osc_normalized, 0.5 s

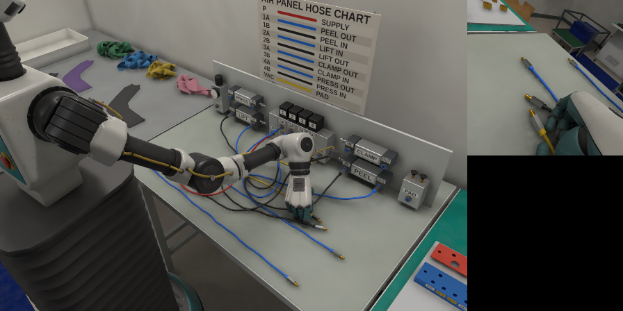R 422 -530 -4, 8 -20 -98, -94 -35 0, 8, tips 18 29 106, 19 60 105, 6 43 73, -10 41 64, -21 39 58. Base. Camera -274 -843 854, 59 50 -63, 60 -80 -7

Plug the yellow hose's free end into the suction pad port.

[0.000, -0.001, -0.001, 0.000, 0.000, 0.000, 1.00, 0.014, 0.105, -0.049, 0.016, -0.087, -0.027, 0.000, 0.000, -0.027, 0.000, 0.000, -0.025, 0.002, 0.006, -0.031, 0.000, 0.000, 0.000]
